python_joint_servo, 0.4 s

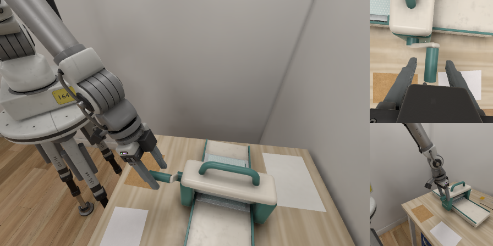R joints -5 41 14 108 -3 14 -23, 534 184 160, 26 22 -94, 64 -77 0, 50. Torso joints 350. Camera 782 88 550, -61 45 -65, 60 80 -1
arm.servo_j([-0.096, 0.716, 0.240, 1.879, -0.045, 0.245, -0.398])
arm.gripper.move(0.050)
torso.move(0.350)

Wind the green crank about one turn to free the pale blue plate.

arm.servo_j([-0.106, 0.743, 0.231, 1.866, -0.048, 0.228, -0.395])
